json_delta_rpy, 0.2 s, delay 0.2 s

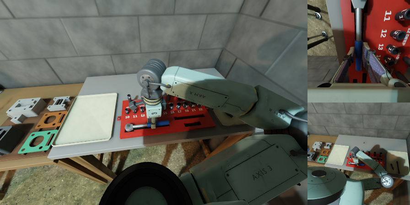R 504 -52 42, 0 0 -100, 100 -2 0, 19. Base. Camera 235 -13 460, 68 -11 -73, -16 -99 0

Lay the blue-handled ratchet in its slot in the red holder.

{"arm": {"position": {"x": 0.0, "y": 0.4, "z": -4.1}, "grip": 0.00}}
